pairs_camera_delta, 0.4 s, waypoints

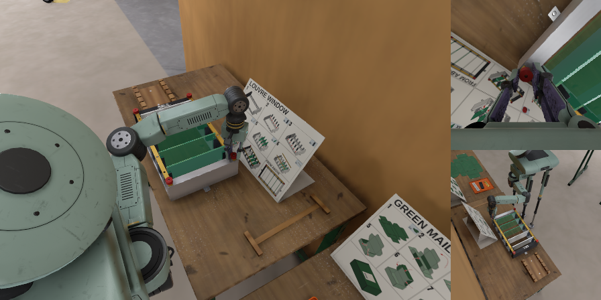R 32 14 1031, -1 69 72, -94 -25 24, 24. Base. Camera 871, 0 -69 -72

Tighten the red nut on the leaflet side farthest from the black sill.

position x=+1 y=-1 z=+1 rotation rx=-0.1 ry=+9.3 rz=+9.1 grip=-24 | base forward=+0 left=+0 turn_left=+0.0
